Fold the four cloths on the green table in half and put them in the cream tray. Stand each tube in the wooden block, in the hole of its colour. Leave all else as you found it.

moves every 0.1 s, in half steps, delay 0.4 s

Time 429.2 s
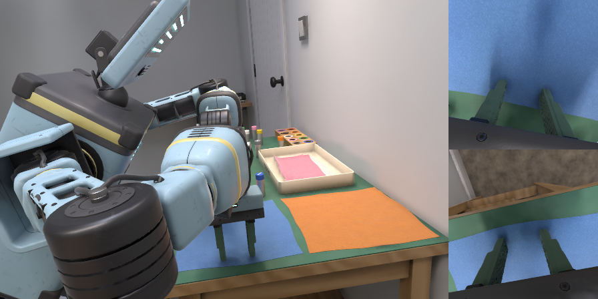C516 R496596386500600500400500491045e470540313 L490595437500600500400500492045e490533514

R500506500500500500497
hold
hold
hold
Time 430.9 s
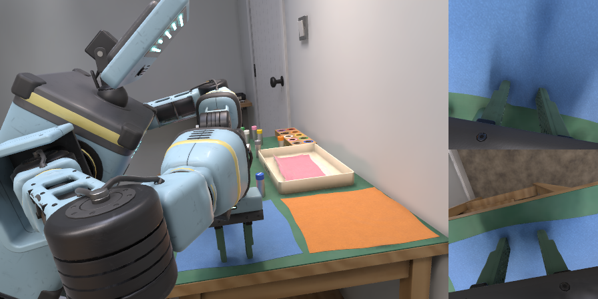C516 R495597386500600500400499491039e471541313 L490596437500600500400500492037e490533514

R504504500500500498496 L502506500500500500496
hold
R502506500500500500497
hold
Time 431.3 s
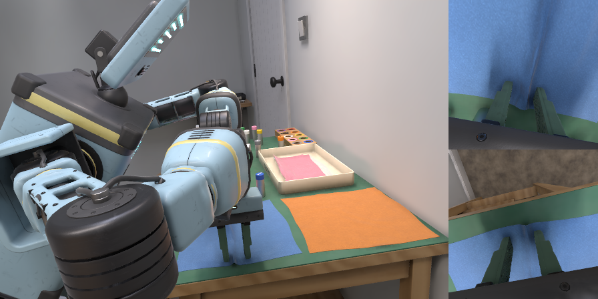C516 R495597386500600499400500491030e471541313 L490596437500600500400500492030e490533514

R504504500502500500496 L502508502502500500494
hold
R502506500500500498500 L502506500500500500497
hold
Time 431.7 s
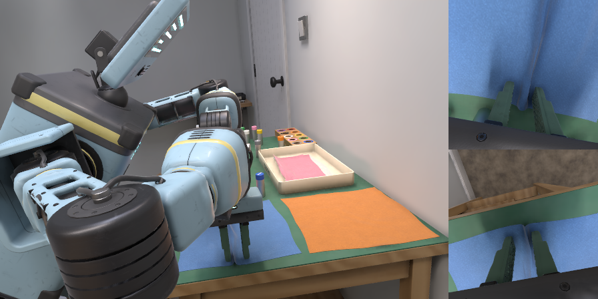C516 R495597386500600499400500492024e471541313 L490596437500600500400500492027e490533514

R502504498500500500494 L502506502500500500496
hold
R502506500500500500497 L500506500502500500497
hold
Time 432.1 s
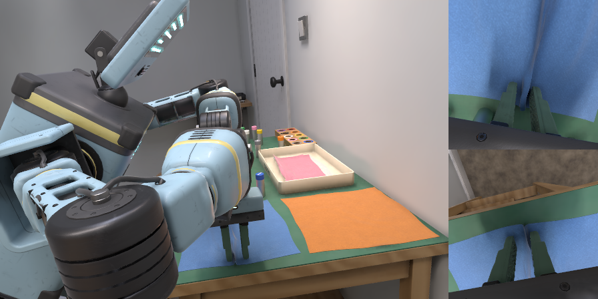C516 R495597386500600500400500492021e471541313 L490596437500600500400500492019e490533514

R502504500500500498494 L502506500500500500494
R502504500500500498494 L502506500500500500494
R504506498500500500495
hold
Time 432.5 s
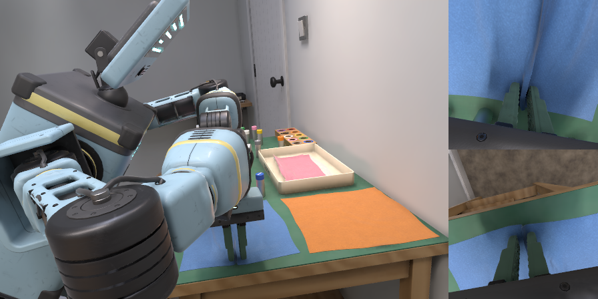C516 R495597386500600500400500492012e471541313 L490596437500600500400500492013e490533514

hold
hold
R504504500
hold
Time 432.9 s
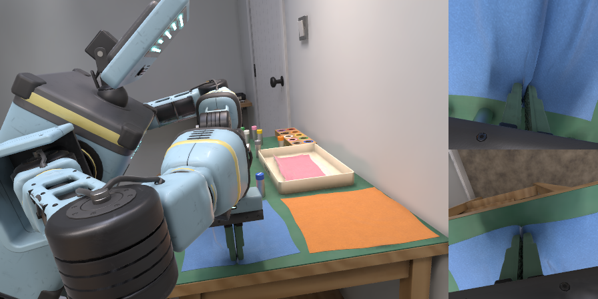C516 R495597386500600500400500492003e471541313 L490596437500600501400500492007e490533514

hold
R504506498
hold
hold
R504504498
hold
hold
R504506500500500498500
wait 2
R504504498
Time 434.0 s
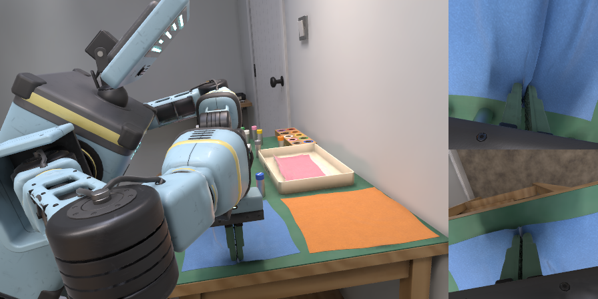C516 R495597386499600500400499492002e471541313 L490596437500600501400500492007e490533514

hold
hold
R504506500
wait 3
R504504498
hold
hold
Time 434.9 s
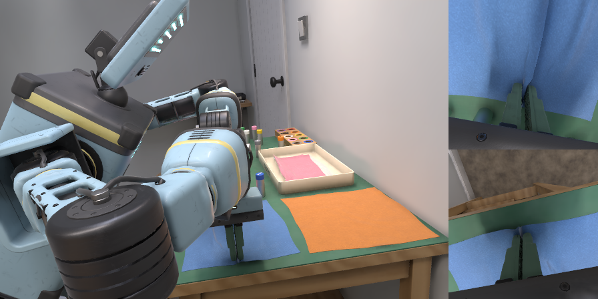C516 R495597386500600500400500492002e471541313 L490596437500600501400500492007e490533514

R504506500
hold
hold
R504504500 L502508502
hold
L502506500
hold
R504506498
hold
hold
R504504500
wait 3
R504506500
hold
hold
